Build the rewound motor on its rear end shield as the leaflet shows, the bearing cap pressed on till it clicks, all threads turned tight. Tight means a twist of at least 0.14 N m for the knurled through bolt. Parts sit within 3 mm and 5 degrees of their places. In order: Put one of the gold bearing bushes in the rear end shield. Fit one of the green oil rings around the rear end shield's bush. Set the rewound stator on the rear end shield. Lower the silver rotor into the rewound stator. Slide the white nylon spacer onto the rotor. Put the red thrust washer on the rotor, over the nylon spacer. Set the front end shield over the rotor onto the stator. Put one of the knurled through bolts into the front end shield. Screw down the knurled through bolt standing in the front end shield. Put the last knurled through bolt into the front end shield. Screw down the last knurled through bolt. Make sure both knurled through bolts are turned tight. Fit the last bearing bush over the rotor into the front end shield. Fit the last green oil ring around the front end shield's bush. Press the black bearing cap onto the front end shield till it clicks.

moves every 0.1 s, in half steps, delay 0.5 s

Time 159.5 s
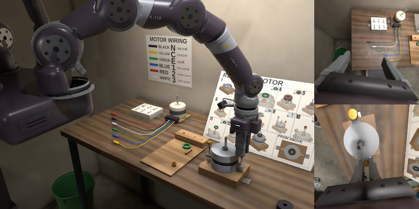C522 R569619431500600500580500561017e522512419 L411574537538587533565500424094e381461492

R498498499498612499500
R498498499498612499500
R498498499498606499500
R498498499498566499500
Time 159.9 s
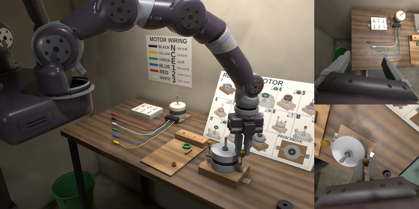C522 R569619431500600500598500482017e522512419 L411574538538587533565500424094e381461492

R498498499498524499500
hold
hold
R498498499501454498510
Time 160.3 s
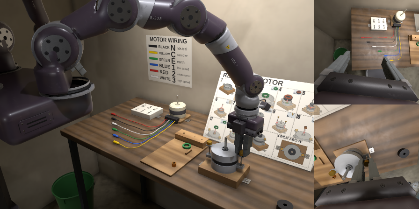C522 R570619431500600500554500416017e522512419 L411574537538587533565500424094e381461491

R498498499501408498507
R497498500500388500500
R497498500500386500500
R497498500502388501500
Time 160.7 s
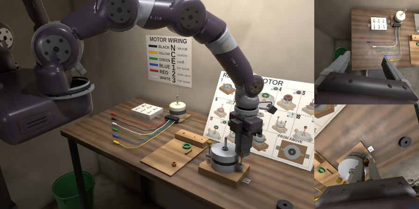C522 R570619431500600500545500411017e522512420 L411574537538587533565500424094e381461491

R498498499502388501500
R498496499500388500500
R496498499500388500500
R496498499502388501500
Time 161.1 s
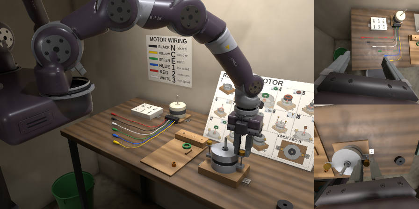C522 R570619431501600500594499465024e522512420 L411574537538587533565500424094e381461491

R498498499502388501500
R498496499500388500500
R497498500500388500500
R497498500502388501500
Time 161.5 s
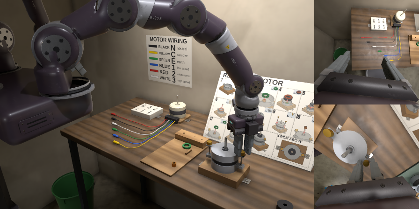C522 R570619431500600500589500546024e522512420 L411574537538587533565500424094e381461491

R497498500502388501500
R498498499501388498500
R498498499501388498500
R498496499500388500500
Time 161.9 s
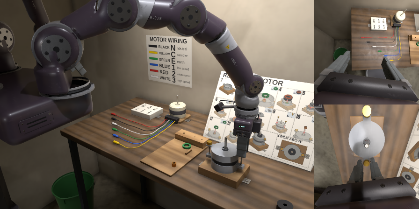C522 R569619431500600499526500597024e522512420 L411574537538587533565500424094e381461491

R497496500500388500500
R497498500500388500500
R497498500500386500500
R498498499502388501500
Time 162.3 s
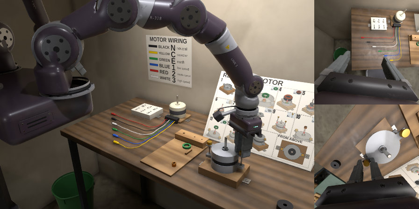C522 R570620431501600500446500584024e522512419 L411574537538587533565500424094e381461491

R498496499502388501500
R498498499500388500500
R497498500501388498500
R496498499501388498500
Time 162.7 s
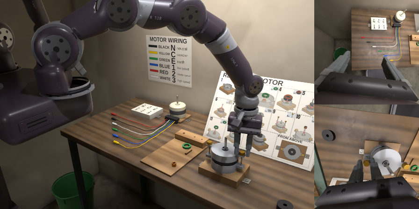C522 R570619431500600500404500527024e522512419 L411574537538587533565500424094e381461491

R496496499500388500500
R497496500500388500500
R500498500502402501476
R498498499500478500500
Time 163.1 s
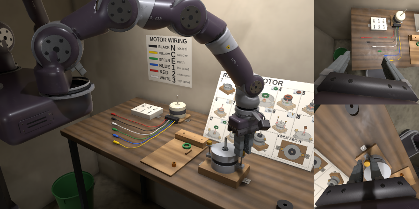C522 R570619431500600500421500439024e522512419 L411574537538587533565500424094e381461491

R498498499501562498500
R498498499501602498500
R497498500498608499500
R497498500497608500500
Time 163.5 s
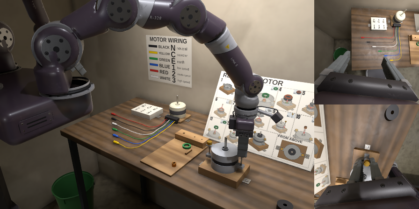C522 R569619431500600500489500401017e522512419 L411574537538587533565500424094e381461491

R499498502499608502500
R499498502500608500500
R500498500500610500500
R500498500500610500500
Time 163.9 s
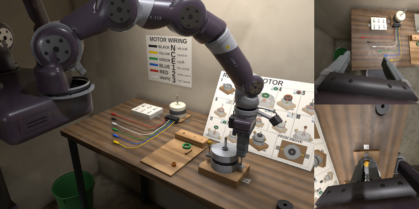C522 R569619431501600500435500424016e522512419 L411574537538587533565500424094e381461492

R500498500500608500500
R500498500500608500500
R500498500500608500500
R500498500498608499500
